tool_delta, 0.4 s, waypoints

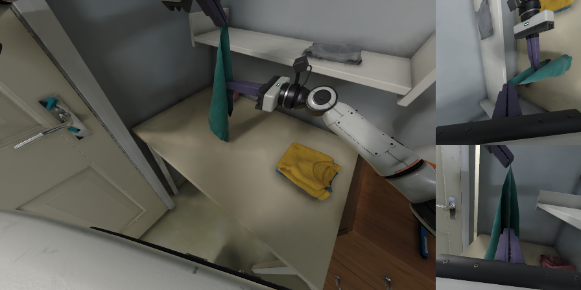R 40 227 463, -82 10 57, 57 0 82, 2. L 4 61 453, 42 63 66, -33 78 -53, 1. Base. Head 14 49. Camera 1287, 0 75 66, 100 0 0

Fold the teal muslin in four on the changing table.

R488500501501500499503 L500499499500499501499 B500500500 E500499
